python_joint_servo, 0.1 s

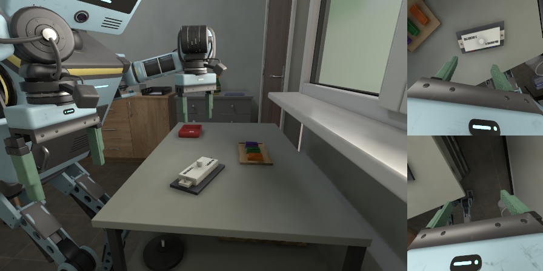R joints 135 66 -87 131 103 -97 66, 390 -276 154, 0 0 -100, 0 -100 0, 110. L joints 136 22 -88 96 103 -95 37, 502 61 182, 0 0 -100, -60 -80 0, 76. Torso joints 309. Base. Camera 697 -515 320, -28 91 -31, 96 29 -2
right.servo_j([2.359, 1.146, -1.520, 2.288, 1.789, -1.693, 1.158])
right.gripper.move(0.110)
left.servo_j([2.382, 0.381, -1.543, 1.667, 1.790, -1.660, 0.652])
left.gripper.move(0.076)
torso.move(0.309)
base.move(0.000, 0.000, 0.000)

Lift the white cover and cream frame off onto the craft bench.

left.servo_j([2.323, 0.369, -1.540, 1.664, 1.740, -1.639, 0.403])
